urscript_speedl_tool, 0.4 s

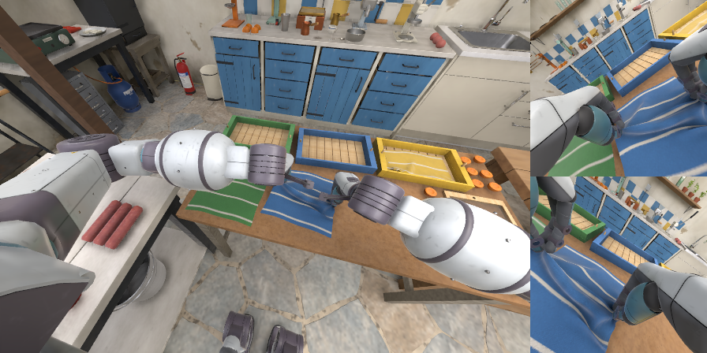R 244 556 296, 0 100 0, 27 0 96, 0, tips 19 50 154, 26 63 155, 6 61 154. L 56 523 348, 0 100 -1, -27 -1 -96, 0, tips 19 -63 150, 31 -75 154, 6 -89 152. Base. Head 15 54. Camera 595, 0 81 58, 100 0 0

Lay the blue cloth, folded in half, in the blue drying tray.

speedl(in_tool([0.001, 0.000, -0.046, 0.00, 0.00, 0.00]), a=5) # right
rq_move(255) # right
set_thumb([0.000, 0.000, 0.000]) # right
set_index([0.000, 0.000, 0.000]) # right
set_middle([0.000, 0.000, 0.000]) # right
speedl(in_tool([0.002, -0.001, -0.003, 0.02, -0.01, 0.00]), a=5) # left
rq_move(255) # left
set_thumb([0.000, 0.000, 0.000]) # left
set_index([0.000, 0.000, 0.000]) # left
set_middle([0.000, 0.000, 0.000]) # left
set_base([0.000, 0.000, 0.000])
set_head([0.00, 0.00])
